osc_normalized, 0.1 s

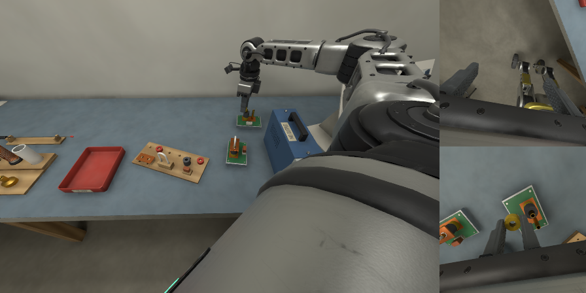R 422 -500 107, 0 1 -100, 43 -90 -1, 25. L 324 291 314, 0 0 -100, 0 -100 0, 110. Base. Head -43 49. Camera 97 -54 481, 48 -45 -75, -69 -73 0

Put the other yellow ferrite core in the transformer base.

[-0.017, -0.073, -0.010, -0.006, 0.008, 0.047, 0.68, 0.000, 0.000, 0.000, 0.000, 0.000, 0.000, -1.00, 0.000, 0.000, 0.000, 0.000, 0.000]
